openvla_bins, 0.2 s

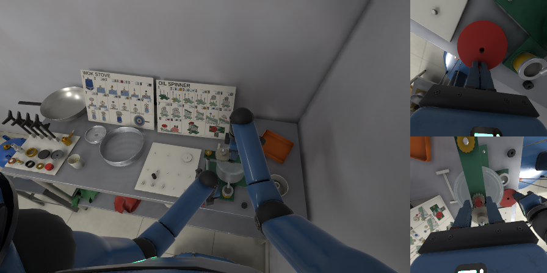R 123 69 854, 1 58 81, -18 80 -57, 35. L 9 290 909, -1 59 81, 97 -18 14, 7. Base. Camera 951, 0 -58 -81

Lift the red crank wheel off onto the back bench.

128 130 130 128 128 128 95 128 135 137 128 130 129 0 128 128 128
